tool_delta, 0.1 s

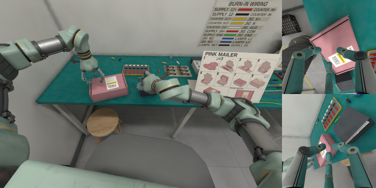R 13 407 438, -38 53 76, 4 83 -56, 21, tips 0 -18 146, 16 9 146, -16 9 146. L -271 432 481, 0 100 0, -29 0 96, 49, tips 0 32 146, 28 -16 147, -28 -16 147. Base. Head 9 49. Camera 1376, 0 76 65, 100 0 0

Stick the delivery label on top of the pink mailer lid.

R500500500500500500501t500500500i500500500m500500500 L558503479500500500499t500500501i500499500m500500500 B500500500
